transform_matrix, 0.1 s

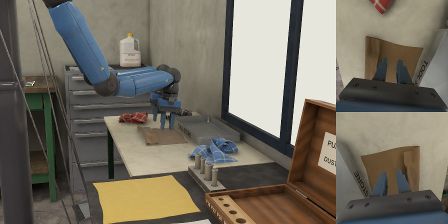R 514 -30 862, -10 0 -100, -99 3 10, 28. L 518 121 861, -9 0 -100, 100 -3 -9, 28. Base. Camera 80 -1522 1289, 27 93 -23, 96 -28 1
right matrix: -0.025 -0.995 -0.097 0.514 -1.000 0.025 -0.001 -0.030 0.003 0.097 -0.995 0.862; gripper: 0.028
left matrix: 0.028 0.995 -0.094 0.518 1.000 -0.028 0.001 0.121 -0.002 -0.094 -0.996 0.861; gripper: 0.028
base: 0.000 0.000 0.000

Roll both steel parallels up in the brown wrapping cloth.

right matrix: -0.025 -0.998 -0.062 0.520 -1.000 0.025 -0.002 -0.030 0.004 0.062 -0.998 0.867
left matrix: 0.028 0.998 -0.059 0.524 1.000 -0.028 -0.001 0.122 -0.002 -0.059 -0.998 0.867
